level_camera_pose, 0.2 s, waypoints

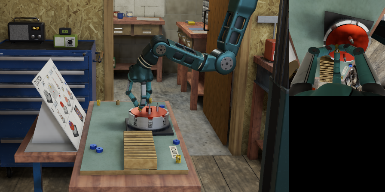R -7 480 1576, 0 100 0, 96 0 -27, 11, tips 0 -14 152, 12 7 152, -12 7 152. Base. Camera 597, 0 27 96, 100 -2 0
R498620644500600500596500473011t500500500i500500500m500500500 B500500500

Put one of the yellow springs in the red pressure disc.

R498621644500600499596500473000t500505498i493496497m507496496
